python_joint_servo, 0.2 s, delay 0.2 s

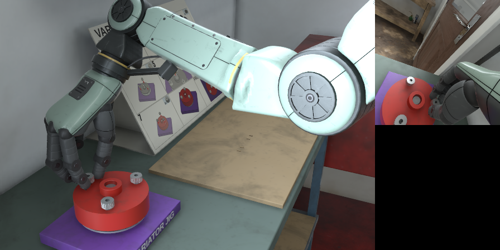R joints 13 32 69 37 -94 -78, 681 -13 893, 0 0 -100, 35 94 0, 13, tips 20 39 149, 32 70 151, 8 72 149, -14 48 80. Torso joints 704. Camera 238 451 1278, 44 -79 -43, -88 -48 0
arm.servo_j([0.230, 0.563, 1.201, 0.641, -1.648, -1.355])
arm.gripper.move(0.013)
arm.move_thumb(0.020, 0.039, 0.149)
arm.move_index(0.032, 0.070, 0.151)
arm.move_middle(0.008, 0.072, 0.149)
arm.move_ring(-0.014, 0.048, 0.080)
torso.move(0.704)

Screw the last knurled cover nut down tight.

arm.servo_j([0.199, 0.392, 1.478, 0.486, -1.442, -0.839])
arm.gripper.move(0.000)
arm.move_thumb(0.021, 0.062, 0.142)
arm.move_index(0.029, 0.061, 0.147)
arm.move_middle(0.008, 0.061, 0.146)
arm.move_ring(-0.014, 0.048, 0.074)
